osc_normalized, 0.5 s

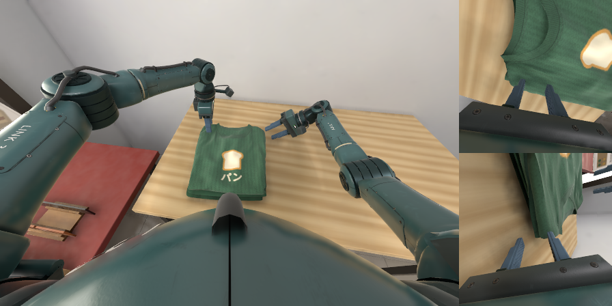R 622 -187 52, 14 75 -65, 11 64 76, 48. L 594 83 118, 0 0 -100, -100 -1 0, 41. Base. Head 0 50. Camera 106 0 523, 64 0 -77, 0 -100 0

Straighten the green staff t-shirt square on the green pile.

[0.000, 0.013, 0.000, 0.000, 0.000, 0.000, -0.03, 0.000, 0.000, 0.000, 0.000, 0.000, 0.000, 0.25, 0.000, 0.000, 0.000, 0.000, 0.000]
